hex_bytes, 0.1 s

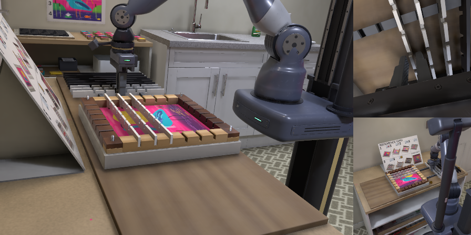R -147 293 1023, 0 100 0, -40 0 91, 16. Base. Camera 329, 3 34 94, 100 -9 0

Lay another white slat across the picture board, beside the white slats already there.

7F98017FE800800800FF9800800800
